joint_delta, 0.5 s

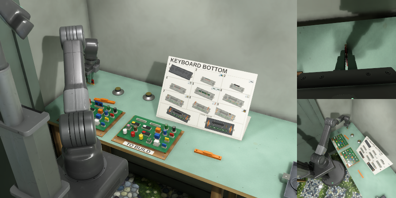R joints -38 74 38 9 62 -55, 666 424 27, 0 17 -99, 100 -2 0, 5. Torso joints 496. Base. Camera -631 -663 1039, 72 40 -57, 47 -88 -2

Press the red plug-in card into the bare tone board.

R512421570501511489495 B500500500
